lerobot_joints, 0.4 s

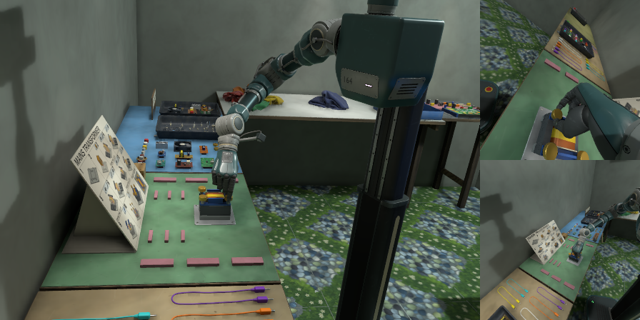R joints -8 64 -30 112 73 -36 -40, 342 -212 86, 0 0 -100, 51 86 0, 8, tips 11 31 124, 16 63 126, 7 45 63, -10 43 56, -22 42 51. Torso joints 871. Base. Camera 898 802 644, -47 -81 -35, -88 48 7
{"j1.pos": -8.4, "j2.pos": 63.9, "j3.pos": -30.1, "j4.pos": 112.0, "j5.pos": 72.9, "j6.pos": -36.3, "j7.pos": -39.6, "grip.pos": 8, "thumb_x.pos": 11.0, "thumb_y.pos": 31.2, "thumb_z.pos": 123.5, "index_x.pos": 16.0, "index_y.pos": 63.1, "index_z.pos": 125.6, "middle_x.pos": 6.8, "middle_y.pos": 44.7, "middle_z.pos": 62.9, "ring_x.pos": -10.3, "ring_y.pos": 42.9, "ring_z.pos": 55.6, "little_x.pos": -21.9, "little_y.pos": 41.6, "little_z.pos": 50.9, "t1.pos": 870.6, "forward.pos": 0.0, "left.pos": 0.0, "turn_left.pos": 0.0}

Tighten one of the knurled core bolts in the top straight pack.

{"j1.pos": -18.1, "j2.pos": 59.8, "j3.pos": -21.6, "j4.pos": 116.7, "j5.pos": 49.6, "j6.pos": -34.8, "j7.pos": -10.3, "grip.pos": 0, "thumb_x.pos": 22.0, "thumb_y.pos": 66.2, "thumb_z.pos": 106.5, "index_x.pos": 23.2, "index_y.pos": 24.9, "index_z.pos": 105.5, "middle_x.pos": 6.8, "middle_y.pos": 44.8, "middle_z.pos": 62.8, "ring_x.pos": -10.6, "ring_y.pos": 43.3, "ring_z.pos": 55.4, "little_x.pos": -21.5, "little_y.pos": 41.5, "little_z.pos": 50.8, "t1.pos": 870.7, "forward.pos": -0.1, "left.pos": -0.1, "turn_left.pos": 0.0}
